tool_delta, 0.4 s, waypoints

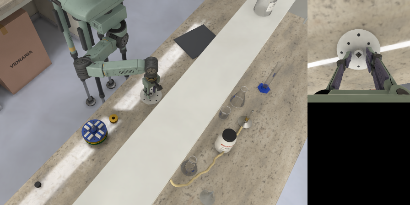R 8 1288 846, 0 100 0, -77 0 -63, 40. Base. Camera 2219, 2 86 52, 100 -2 0

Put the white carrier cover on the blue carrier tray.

R500500504500500502482 B500500500
